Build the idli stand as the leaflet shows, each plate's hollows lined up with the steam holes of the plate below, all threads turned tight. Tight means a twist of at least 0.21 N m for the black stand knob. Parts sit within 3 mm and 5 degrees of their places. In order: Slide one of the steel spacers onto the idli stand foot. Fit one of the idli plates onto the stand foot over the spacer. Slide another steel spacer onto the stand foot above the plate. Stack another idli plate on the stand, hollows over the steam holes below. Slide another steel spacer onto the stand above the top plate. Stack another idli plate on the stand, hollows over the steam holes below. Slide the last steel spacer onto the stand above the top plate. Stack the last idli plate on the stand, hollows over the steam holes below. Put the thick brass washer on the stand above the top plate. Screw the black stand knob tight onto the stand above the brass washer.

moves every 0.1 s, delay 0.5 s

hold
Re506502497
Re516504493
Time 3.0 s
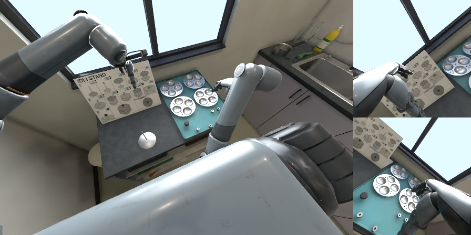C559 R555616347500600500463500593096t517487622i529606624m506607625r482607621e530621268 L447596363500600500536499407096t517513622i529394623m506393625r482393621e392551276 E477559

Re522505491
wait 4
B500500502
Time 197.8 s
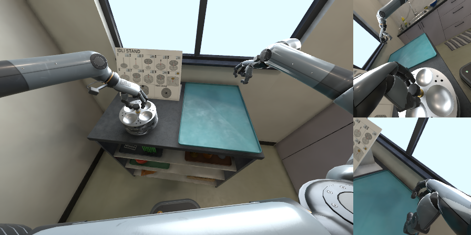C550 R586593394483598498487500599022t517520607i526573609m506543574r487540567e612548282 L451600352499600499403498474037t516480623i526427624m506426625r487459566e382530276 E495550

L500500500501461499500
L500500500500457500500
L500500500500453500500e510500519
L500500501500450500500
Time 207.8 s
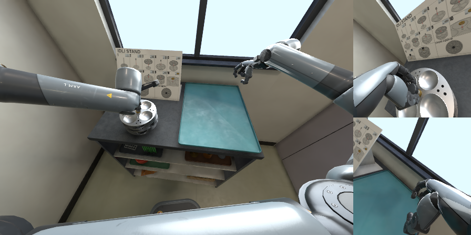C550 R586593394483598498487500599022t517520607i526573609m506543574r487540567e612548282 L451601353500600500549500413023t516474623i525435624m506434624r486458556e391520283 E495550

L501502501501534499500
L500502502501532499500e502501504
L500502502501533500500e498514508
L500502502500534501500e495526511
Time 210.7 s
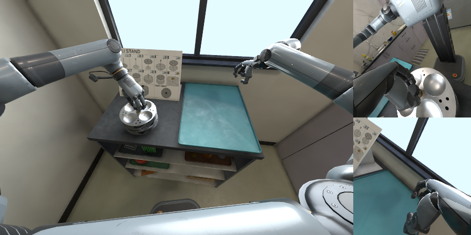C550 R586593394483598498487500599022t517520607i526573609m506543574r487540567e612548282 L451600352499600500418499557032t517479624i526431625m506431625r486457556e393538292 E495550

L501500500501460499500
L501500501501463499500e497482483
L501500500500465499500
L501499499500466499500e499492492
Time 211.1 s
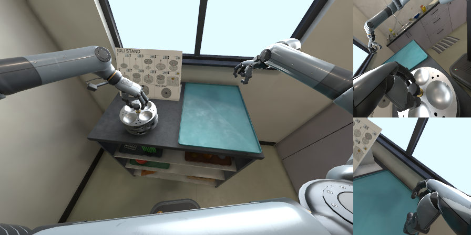C550 R586593394483598498487500599022t517520607i526573609m506543574r487540567e612548282 L451600353498600499400498507037t517480624i526427625m506426625r487459563e384533281 E495550

L500500499500465500500
L500500499501462500500
L500500500501458500500
L500500501500454499500e510500518
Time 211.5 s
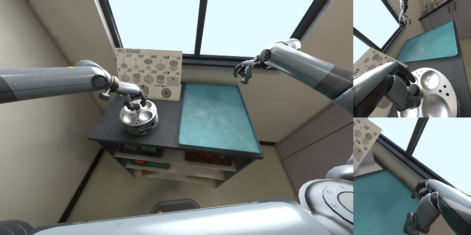C550 R586593394483598498487500599022t517520607i526573609m506543574r487540567e612548282 L451600353499600499421499439037t517480624i526427625m506426625r487460566e380525271 E495550

L500500501500449499500
L500500501500447500500
L500500500500447501500e530496537
L499501500499446501500
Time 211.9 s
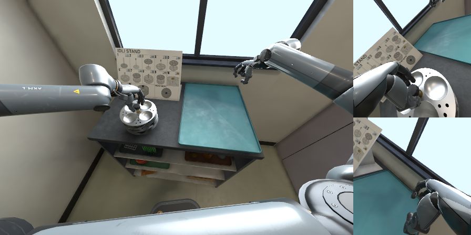C550 R586593394483599498487500599022t517520607i526573609m506543574r487540567e612548282 L451600353499600498456498410037t517480624i526427625m506426625r487460566e380524270 E495550

L499500500499446501500e537497535
L499500499499446500500
L500500499499447500500m500501500
L500501498498452500500t500494500i499506500m500506500e531503522
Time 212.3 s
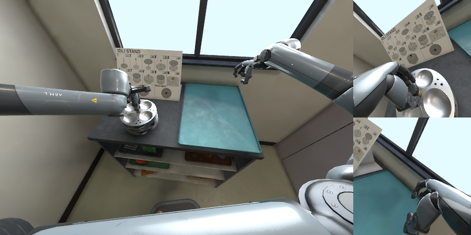C550 R586593394483599498487500599022t517520607i526573609m506543574r487540567e612548282 L451600353501600499525499403037t517480624i526427625m506426625r487460566e386524279 E495550

L501501498498461500500t500492500i499508500m500508500e530492515
L501500499498474500500t500494499i500503499m500502499e524486508
L500499499499489500500t501489497i500504498m500504498r500500497e515488503
Lt502482495i499507498m500507497
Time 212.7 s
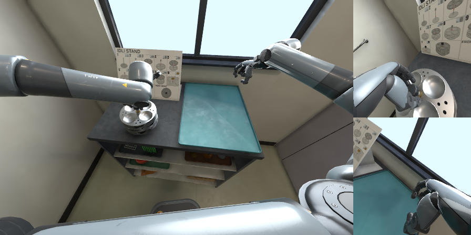C550 R586593394483599498487500599022t517520607i526573609m506543574r487540567e612548282 L450600353501600501591499458037t517480624i526427625m506426625r487460566e400523293 E495550

Lr500500497
Lt502483496i499509499m500508498r500500497
L499500499t502482495i499509498r500500497
L500501499r500500497
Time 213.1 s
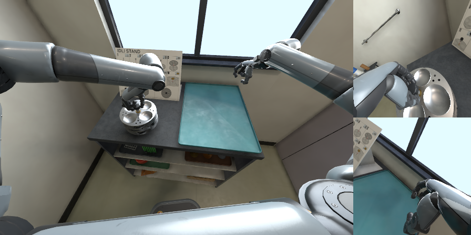C550 R586593394483599498487500599022t517520607i526573609m506543574r487540567e612548282 L450601353501600500599499515027t516475624i525432625m506432625r487460566e412522299 E495550

L500503499r500500497
L500504499500508500500
L500504500500521500500r500499498
L499503500500535500500
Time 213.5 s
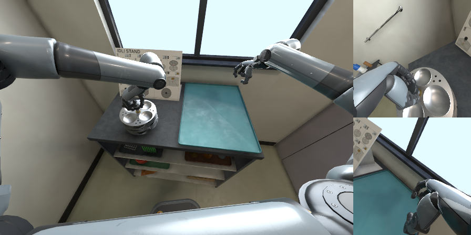C550 R586593394483599498487500599022t517520607i526573609m506543574r487540567e612548282 L451600353501600500599499516024t517473623i525433624m506433624r487460563e413520299 E495550

L499503500500546500500
L500503500500552500500r500499499
L500503501500554500500
L500503501500555500500e463502468
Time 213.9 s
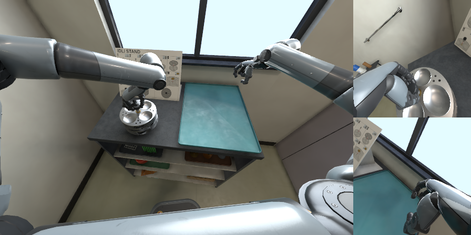C550 R586593394483598498487500599022t517520607i526573609m506543574r487540567e612548282 L451601353500600501599499512023t517473623i525433624m506433624r487460559e413520299 E495550

L500503501501555500500
L501502501501554500500
L501502501500554499500e473505466
L501502501500552499500
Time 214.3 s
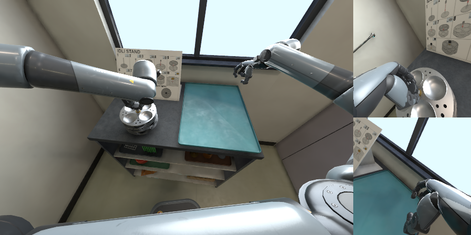C550 R586593394483598498487500599022t517520607i526573609m506543574r487540567e612548282 L450601353500600500588500453023t517473623i525433624m506433624r487458557e402519293 E495550

L501502501501547500500
R502501501 L502502501501542500500
L502502502500537499500e502491497
R501501501 L502502502500534499500
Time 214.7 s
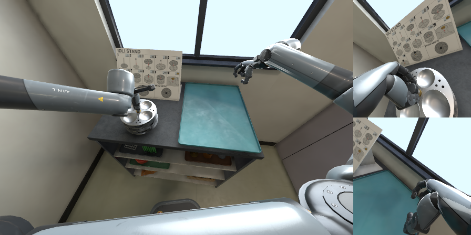C550 R586593394483598498487500599022t517520607i526573609m506543574r487540567e612548282 L451601354500600499537500407023t517473623i525434624m506433624r487458557e387521279 E495550

L502502502501531500500e503501506
R499501501 L501502502501531500500e497516507
L500502501500534500500e494527510
R499500501 L500502500500536500500e496532514
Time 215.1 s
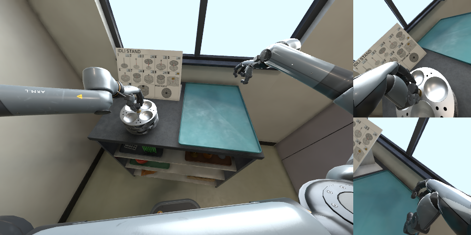C550 R586593394483599498487500599022t517520607i526573609m506543574r487540567e612548282 L451601353499600499460499408023t517474623i525434624m506433624r487458557e382521270 E495550

R500501501 L500503500500540500500
L500503500499547500500
L501503500499553500500
L501503499499554500500e526518537
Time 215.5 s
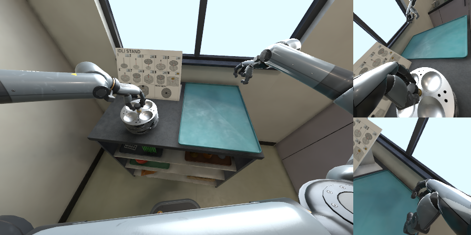C550 R586593394483599498487500599022t517520607i526573609m506543574r487540567e612548282 L451601354499600500422499437023t517474623i525434624m506434624r487458557e382521272 E495550

L501503499499549500500
L501503499499541500500
L501503498500528500500
L501503498500514500500
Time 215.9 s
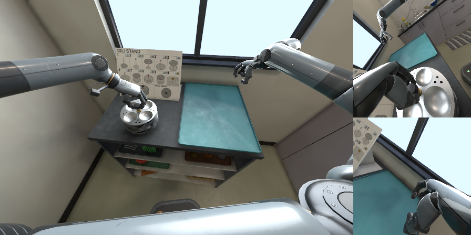C550 R586593394483599498487500599022t517520607i526573609m506543574r487540567e612548282 L451601353499600500400499492023t517473623i525433624m506433624r487458557e384532280 E495550

hold
hold
L500503498499500501500
hold
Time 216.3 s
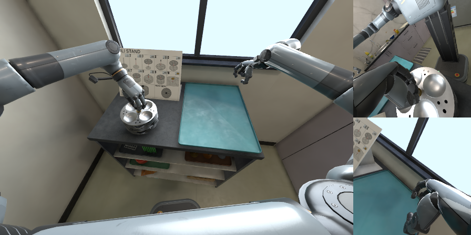C550 R586593394483599498487500599022t517520607i526573609m506543574r487540567e612548282 L451601353500600500419500559023t517473623i525434624m506433624r487458557e394539293 E495550

hold
L500501499t501491498i500504499m500504499
L501500499t500499500i500501500m500501500
L501499500t500501500i500499500m500499500
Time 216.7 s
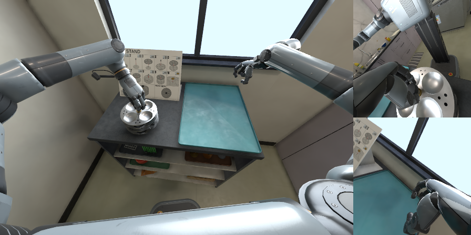C550 R586593394483599498487500599022t517520607i526573609m506543574r487540567e612548282 L451601353500600501427500568023t517474623i525434624m506434624r487458557e396540295 E495550

L500499500500499500500t500501500i500498500m500498500
L500499500500493500500t500501500i500497500m500497500e496496496
L501499500500487500500t500502500i500497500m500497500
L501499500501485500500t500503500i500497500m500497500
L501499500501484499500
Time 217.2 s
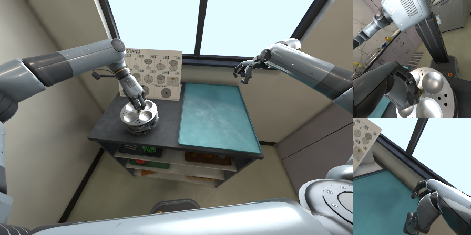C550 R586593394483599498487500599022t517520607i526573609m506543574r487540567e612548282 L451601353500600500426500568024t517474623i525433624m506433624r487458557e397540295 E495550

L501500500500480499500i500498500m500498500r500501502e488494487
L500500500500475499500t500501500m500498500r500501505
L500499501500473500500r500501505
L501499501500472500500t500501500i500499500r500501506
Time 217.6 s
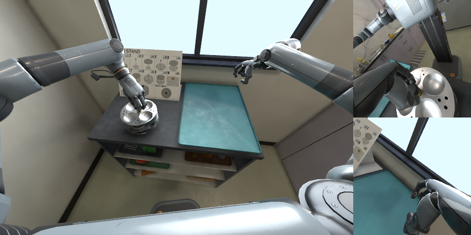C550 R586593394483598498487500599022t517520607i526573609m506543574r487540567e612548282 L452600353499600500420499560030t517477623i526430624m506430624r487458557e395539293 E495550

L501500500500463500500r500501505e484485475
L500500500500453500500
L500499500501454499500r500500502e487480472
L501499500501460499500e496473479
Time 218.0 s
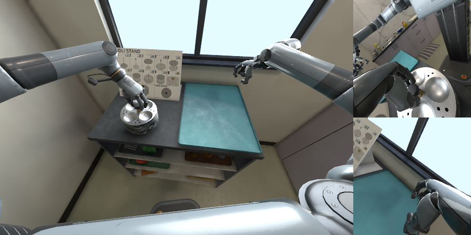C550 R586593394483598498487500599022t517520607i526573609m506543574r487540567e612548282 L452600353500600500406500534035t517479623i526428624m506428624r487459559e390536288 E495550

L501500500501463499500e503469485
L501500500501466499500
L501500499500468499500e502487492
L500500499500469500500
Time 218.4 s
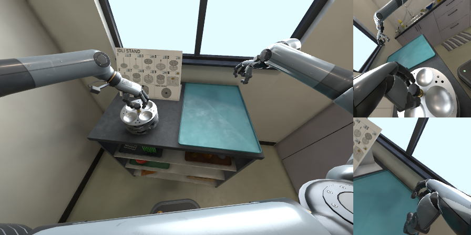C550 R586593394483598498487500599022t517520607i526573609m506543574r487540567e612548282 L452600354498600499402498479036t517480623i526427624m506427624r487460566e383531278 E495550

L500500499500465500500
L499500500500459500500
L500500501500454500500
L500500501500450500500e516497524
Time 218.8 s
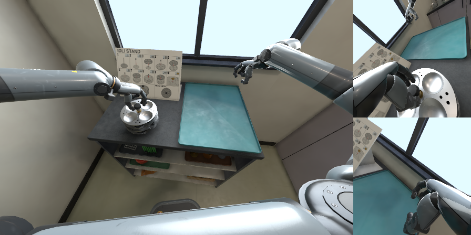C550 R586593394483598498487500599022t517520607i526573609m506543574r487540567e612548282 L452600354500600499429499430037t517480623i526427624m506427624r487460567e382520271 E495550

L500500501500447500500
L499500501500446500500e531493535
L499501500500446500500
L499500500499446501500e538496534
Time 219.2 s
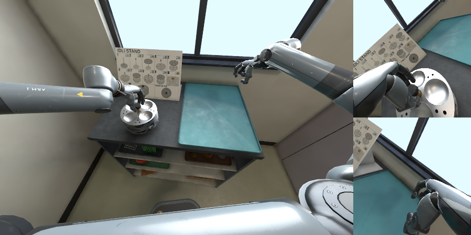C550 R586593394483599498487500599022t517520607i526573609m506543574r487540567e612548282 L452600354500600499474499403037t517480623i526427624m506427624r487460567e383520272 E495550

L499500499498446501500
L500500499499446501500
L500501499499449501500t500496500i500504500m500504500e532506523
L501500499498457500500t500490500i499509500m500510500
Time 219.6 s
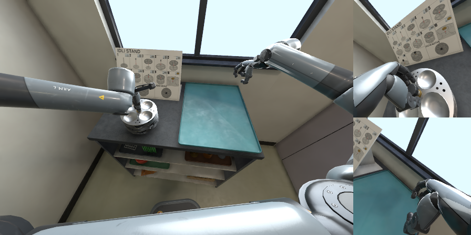C550 R586593394483599498487500599022t517520607i526573609m506543574r487540567e612548282 L451600354501600499539499408037t517480623i526427624m506427624r487460567e392519283 E495550

L501500498498469500500t500488500i499511500m500511500e521499510
L500501498499484500500t500494500i500505500m500504500e514494504
Lt502490497i500502499m500503498r500500499
Lt503478492i499507497m500508495r500500497
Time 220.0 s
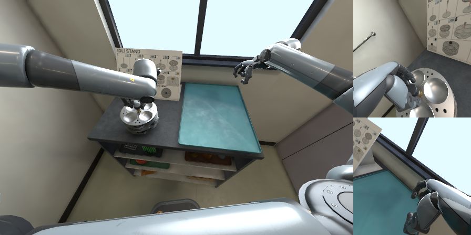C550 R586593394483599498487500599022t517520607i526573609m506543574r487540567e612548282 L451600354501600501596499473037t517480623i526427624m506427624r487460567e406520295 E495550

Lt504470488i499513495m500513493
Lt503472489m500513494r500500497
L499501499t504470489i499516495m500515494r500500497
L499503499r500500497
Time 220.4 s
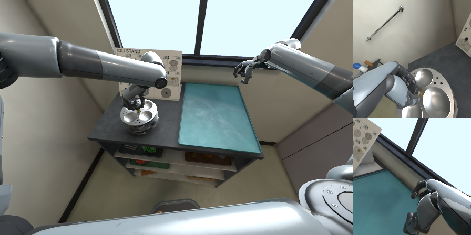C550 R586593394483599498487500599022t517520607i526573609m506543574r487540567e612548282 L451600353500600501598500519025t516475624i525434625m506433625r487460567e415519299 E495550

L499504499500505500500r500500497
L500504500500516500500r500500497e495496496
L500504500499528500500e489493491
L500505500499540500500r500499498e478497487
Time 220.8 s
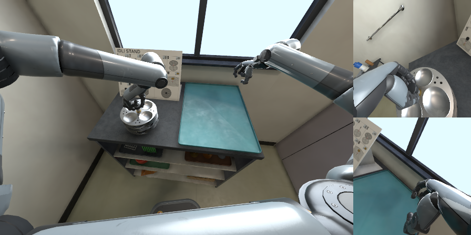C550 R586594394483598498487500599022t517520607i526573609m506543574r487540567e612548282 L451601353500600500598500519023t517472623i525433624m506433624r487460563e415519300 E495550

L500505501500548500500
L500505501500550500500
L500506501500550500500m500515495r500499499
L500506501500551500500e465503471
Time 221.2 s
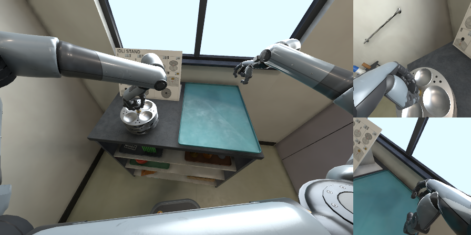C550 R586593394483598498487500599022t517520607i526573609m506543574r487540567e612548282 L451601354500600501600500510023t517473623i525433624m506434624r487460560e414519299 E495550

L501506501500551500500e467504469
L501507502500551500500e469507469
L501507502500550499500e473508471
R501501502 L502508501500551500500e479506475
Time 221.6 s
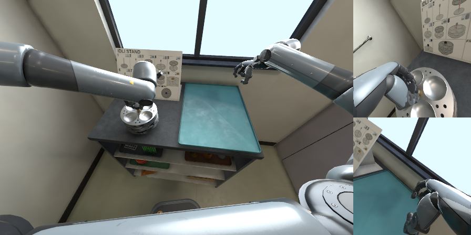C550 R586593394483598498487500599022t517520607i526573609m506543574r487540567e612548282 L451601354500600500585500448023t517473623i525433624m506434624r487459558e403517293 E495550

L503508501500548500500
L503508501500541500500
L502508500500536499500
R501502502 L501508500499533500500
